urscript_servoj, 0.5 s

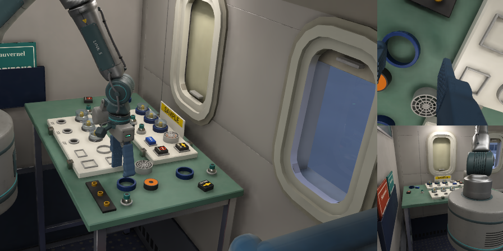R joints 31 35 118 1 27 -37, 437 -239 46, 0 1 -100, -9 100 1, 69. Torso joints 159. Base. Camera -18 -1403 755, 47 78 -41, 88 -47 9
servoj([0.5370, 0.6176, 2.0601, 0.0217, 0.4662, -0.6453])
rq_move(59)
set_torso([0.159])
set_base([0.000, 0.000, 0.0000])

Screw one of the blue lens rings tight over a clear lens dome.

servoj([0.5953, 0.6544, 2.0151, 0.0055, 0.4736, -0.9236])
